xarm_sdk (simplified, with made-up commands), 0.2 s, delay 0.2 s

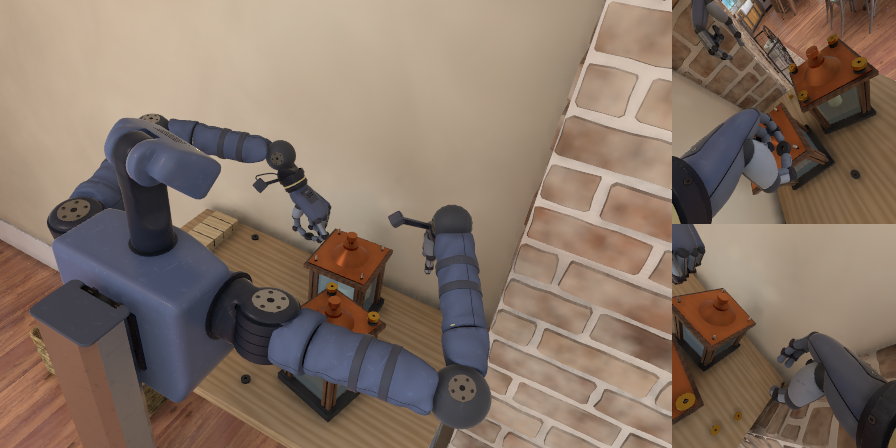R 477 -365 1205, 5 2 -100, 94 33 6, 38, tips 15 21 124, 24 73 126, 6 74 126, -10 40 66, -21 39 59. L 482 -54 1114, 0 0 -100, 5 100 0, 10, tips 18 -29 106, 18 -64 108, 6 -44 68, -9 -41 60, -20 -39 54. Base. Camera -450 -606 1994, 71 36 -61, 51 -86 7
right.set_servo_cartesian([476.6, -365.3, 1204.8, 176.7, -0.2, 109.5])
right.set_gripper_position(334)
right.move_thumb(14.9, 20.6, 124.5)
right.move_index(24.1, 73.0, 125.6)
right.move_middle(6.1, 73.6, 125.8)
right.move_ring(-10.1, 40.5, 65.6)
right.move_little(-21.4, 38.6, 59.2)
left.set_servo_cartesian([482.3, -54.1, 1114.0, -179.8, 0.2, 177.1])
left.set_gripper_position(87)
left.move_thumb(17.7, -28.9, 106.3)
left.move_index(17.7, -63.6, 107.6)
left.move_middle(6.2, -43.8, 67.5)
left.move_ring(-9.5, -40.9, 60.4)
left.move_little(-20.5, -38.9, 54.2)
base.move(0.0, 0.0, 0.0)

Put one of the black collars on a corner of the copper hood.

right.set_servo_cartesian([477.0, -365.3, 1204.5, 176.7, -0.2, 109.5])
right.set_gripper_position(336)
right.move_thumb(14.8, 20.8, 124.5)
right.move_ring(-9.6, 40.6, 65.2)
right.move_little(-20.7, 38.7, 58.5)
left.set_servo_cartesian([575.6, -64.7, 1118.7, -179.9, 1.1, 181.2])
left.set_gripper_position(61)
left.move_thumb(17.5, -29.9, 105.5)
left.move_index(18.1, -60.3, 106.0)
left.move_middle(6.2, -43.8, 67.1)
left.move_ring(-9.6, -41.1, 60.4)
left.move_little(-20.0, -38.8, 54.1)
base.move(-0.1, 0.0, 0.0)
